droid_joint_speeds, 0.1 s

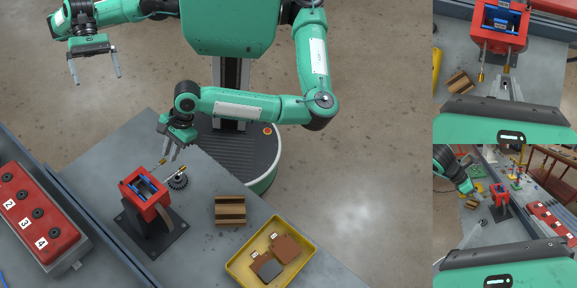R joints -4 68 41 142 -95 75 3, 440 -358 376, 77 36 -53, 53 -82 22, 110. L joints 84 7 -77 93 -114 84 46, 596 -133 233, 33 -27 -91, -61 -79 1, 20. Torso joints 626. Base. Camera 1219 79 1228, -56 -7 -83, -11 99 0

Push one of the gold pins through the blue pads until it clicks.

[0.00, 0.00, 0.00, 0.00, 0.00, 0.00, 0.00, 0.00, 0.00, 0.02, 0.00, 0.04, 0.00, 0.01, 0.02, 0.82, 0.000, 0.000, 0.000, 0.00]
